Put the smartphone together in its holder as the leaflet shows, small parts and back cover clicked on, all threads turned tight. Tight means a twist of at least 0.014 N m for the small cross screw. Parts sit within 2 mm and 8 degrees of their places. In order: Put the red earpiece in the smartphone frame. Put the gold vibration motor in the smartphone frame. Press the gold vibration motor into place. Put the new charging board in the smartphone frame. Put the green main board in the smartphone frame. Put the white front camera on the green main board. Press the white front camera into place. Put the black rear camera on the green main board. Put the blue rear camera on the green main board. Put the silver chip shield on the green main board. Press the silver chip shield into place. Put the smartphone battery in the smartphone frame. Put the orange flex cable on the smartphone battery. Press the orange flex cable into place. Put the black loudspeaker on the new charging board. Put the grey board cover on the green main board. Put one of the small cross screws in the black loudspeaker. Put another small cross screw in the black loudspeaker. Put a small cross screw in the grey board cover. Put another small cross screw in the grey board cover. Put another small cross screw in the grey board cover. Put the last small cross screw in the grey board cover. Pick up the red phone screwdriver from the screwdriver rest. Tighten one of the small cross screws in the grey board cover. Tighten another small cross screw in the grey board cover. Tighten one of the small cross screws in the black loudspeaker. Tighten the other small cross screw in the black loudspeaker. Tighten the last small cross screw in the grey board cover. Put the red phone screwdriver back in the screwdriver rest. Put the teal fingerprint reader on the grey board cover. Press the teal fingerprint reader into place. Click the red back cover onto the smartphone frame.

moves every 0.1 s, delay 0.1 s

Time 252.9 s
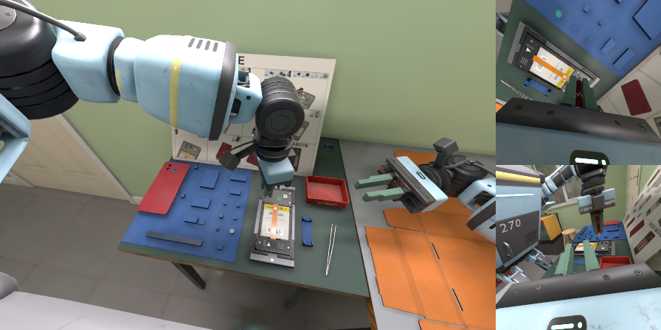C549 R556583303402500482482500598020e628572239 L509597312500600499487501599010e436522304 E509549

L500504499499560500500e497510502
L500504499499560500500e496510502
L500504499499561499500e497510502
L500504499499561499500e497509502
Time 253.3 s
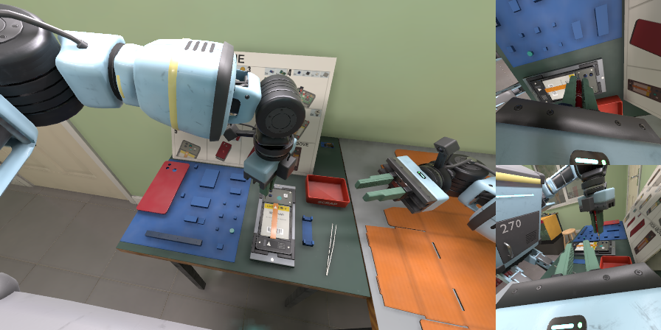C549 R556583303402500482482500598020e628572239 L509596311500600499569501572010e435525305 E509549

L499504499500561500500e497510502
L499504499500560500500e498508502
L500504499499559500500e498508501
L500504499499558500500e497508501
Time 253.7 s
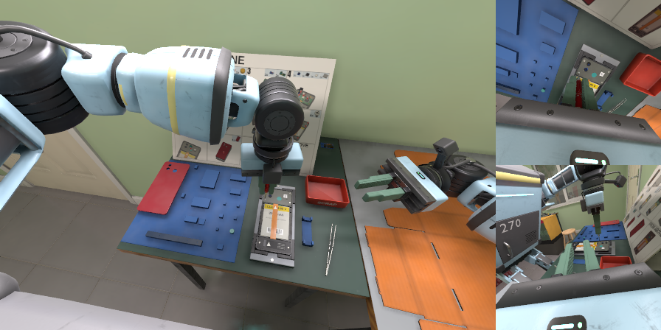C549 R556583303402500482482500598020e628572239 L509597311500600499600500491010e434528305 E509549

Re500503499 L500504499499558499500e498509501
L500504500499558500500e497508501
L500504500499558500500e499507501
L500503499499549500500
